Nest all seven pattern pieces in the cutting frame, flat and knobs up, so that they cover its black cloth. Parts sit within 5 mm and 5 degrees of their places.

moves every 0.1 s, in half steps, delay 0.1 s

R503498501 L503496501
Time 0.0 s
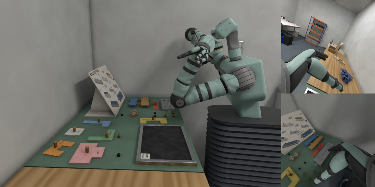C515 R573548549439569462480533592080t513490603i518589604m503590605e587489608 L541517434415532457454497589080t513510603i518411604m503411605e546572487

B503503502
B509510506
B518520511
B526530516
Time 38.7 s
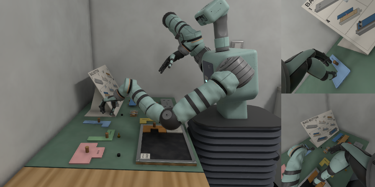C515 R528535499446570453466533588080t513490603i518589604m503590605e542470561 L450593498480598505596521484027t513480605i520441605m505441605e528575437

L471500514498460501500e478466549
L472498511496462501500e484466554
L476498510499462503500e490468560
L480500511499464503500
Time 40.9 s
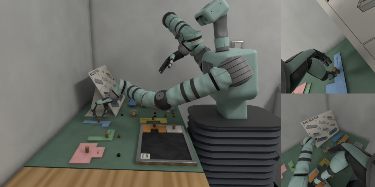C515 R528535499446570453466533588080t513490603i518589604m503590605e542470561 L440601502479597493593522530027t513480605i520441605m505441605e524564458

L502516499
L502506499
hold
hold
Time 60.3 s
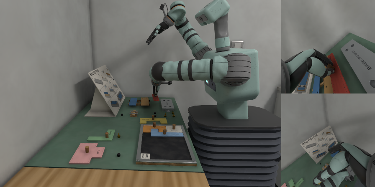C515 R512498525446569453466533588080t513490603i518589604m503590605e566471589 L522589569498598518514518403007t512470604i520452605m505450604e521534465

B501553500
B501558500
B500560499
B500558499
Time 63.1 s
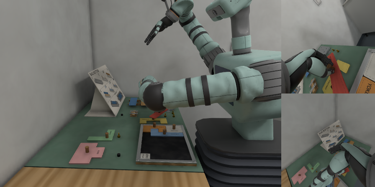C515 R509498476445570453466533588080t513490603i518589604m503590605e564471544 L522589494508598516453518414006t511470604i520452605m505450604e511545395

L507498443497536499500
L507498443499536498500
L507498443500538500500
L509498443498538501500
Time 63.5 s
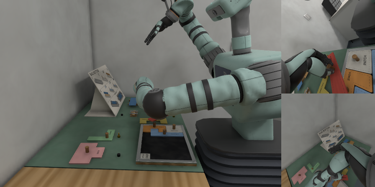C515 R509498476445570453466533588080t513490603i518589604m503590605e564471544 L523589481512598513431518430006t511470604i520452605m505450604e511548389

L507498443498538501500t502490496m500503499
L507498445500538500500e498494486
L507498443498538501500
L507498443498538501500
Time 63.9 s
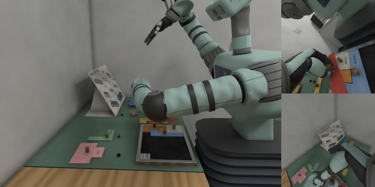C515 R509498476445570453466533588080t513490603i518589604m503590605e564471544 L524590469514599509414517452006t511470604i520452605m505449604e510547385

L507498443498538501500
L507498445498538501500
L507500445500536500500
L506510448499534498500
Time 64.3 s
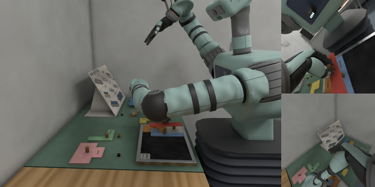C515 R509498476445570453466533588080t513490603i518589604m503590605e564471544 L525590457515599506404516477006t511470604i520452605m505449604e510546381

L507524451497532499500
L506534467498522501500
L503538484498510501500t503490497
L503524495498504501500
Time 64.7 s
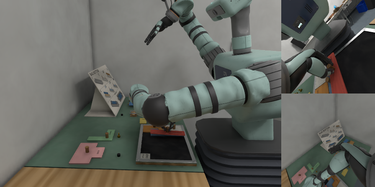C515 R509498476445570453466533588080t513490603i518589604m503590605e564471544 L526597450517599502402517493006t511470604i520452605m505449604e511550380

hold
hold
hold
L501504496502494499500
L499510496502490499500
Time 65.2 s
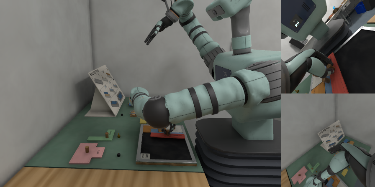C515 R509498476445570453466533588080t513490603i518589604m503590605e564471544 L526599450516599502402517493006t512470604i520452605m505449604e511551380

L499510496502492499500
L501506497
L502506499
L502506499
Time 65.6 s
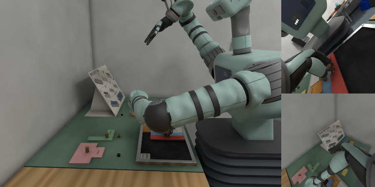C515 R509498476445570453466533588080t513490603i518589604m503590605e564471544 L526601449517598504402517489006t512470604i520452605m505449604e512553379

L505502503
L508500506t502493498i499505498m500503499
L508498504t501497500i500502500m500501500
Lt500501500i500499500m500499500
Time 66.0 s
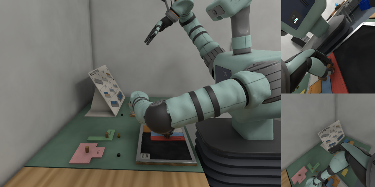C515 R509498476445570453466533588080t513490603i518589604m503590605e564471544 L527602450517598504402517489007t512470604i520452605m505449604e512554379

Lt500501500i500498500m500498500
Lt500501500i500498500m500497500
Lt500502500i500497500m500497500
Lt500506500i500493500m500494500
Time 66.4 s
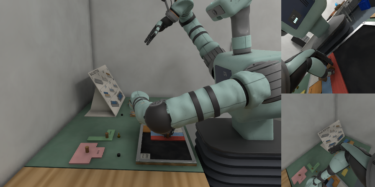C515 R509498476445570453466533588080t513490603i518589604m503590605e564471544 L527602450517598504402517489011t512472604i521450606m505447605e512554379

Lt501509500i500491500m500494501
Lt501507500
hold
hold
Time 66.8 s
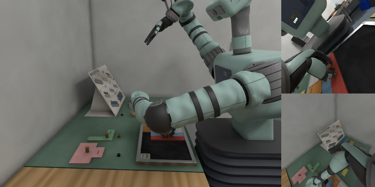C515 R509498476445570453466533588080t513490603i518589604m503590605e564471544 L527602450517598504402517489026t512480605i521441606m505441605e512554379

hold
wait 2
L500466500500498500500
L496438499500492500500
L487446500500480500500
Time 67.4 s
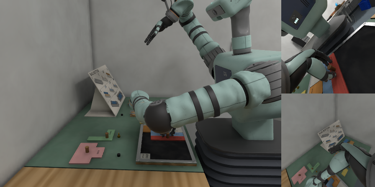C515 R509498476445570453466533588080t513490603i518589604m503590605e564471544 L526598450517599504402517487027t513480604i521441606m505441606e511550378

L479464500499468498500
L475480500501464497500
L474494498501464497500
L474500498501462497500e504504467
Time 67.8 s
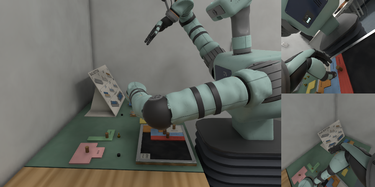C515 R509498476445570453466533588080t513490603i518589604m503590605e564471544 L521591451516598508408518465027t513480604i521441606m505441606e511549372

L475498500501462497500
L475498502502462499500
L475498502502462499500
L477498499502462499500
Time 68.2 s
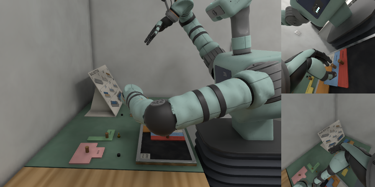C515 R509498476445570453466533588080t513490603i518589604m503590605e564471544 L515591451515598513423520440027t513480604i521441606m505441606e512550365

L477500499502464499500
L475498500502464499500
L475498500504462499500
L475498502504462499500
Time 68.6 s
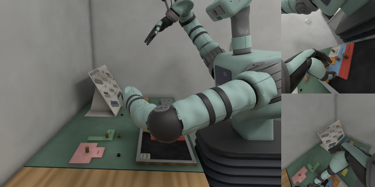C515 R509498476445570453466533588080t513490603i518589604m503590605e564471544 L509592452511598518443521421027t513480604i521441606m505441606e515551358

L477500501502462499500
L477498501502462499500
L475498500502464499500
L475498502502464499500e503488484
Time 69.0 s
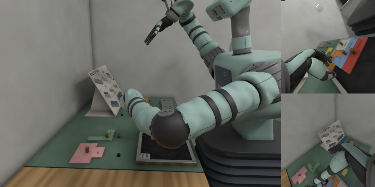C515 R509498476445570453466533588080t513490603i518589604m503590605e564471544 L503592452506597522469523408027t513480604i521441606m505441606e516550354

L477498501503462501500
L477498501503462501500
L477498501504462501500
L475498502503464501500
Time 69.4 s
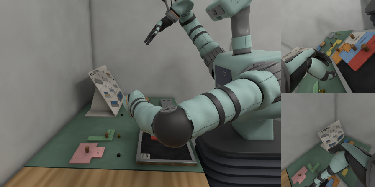C515 R509498476445570453466533588080t513490603i518589604m503590605e564471544 L497592453500597525496525403027t513480604i521441606m505441606e517547350

L475498502503464501500
L477500501503462501500
L478498503502462499500
L476498504503462501500
